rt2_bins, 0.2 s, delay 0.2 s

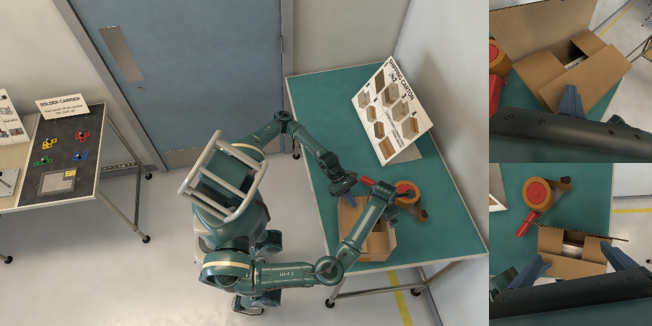R 577 52 233, 22 13 -97, 39 -92 -3, 110. L 489 126 125, 49 -57 -66, -76 -65 0, 0. Base. Camera 246 -497 1468, -13 51 -85, 99 8 -11

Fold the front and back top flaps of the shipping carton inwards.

0 134 127 114 132 118 153 1 128 128 128 128 128 128 255 128 128 128
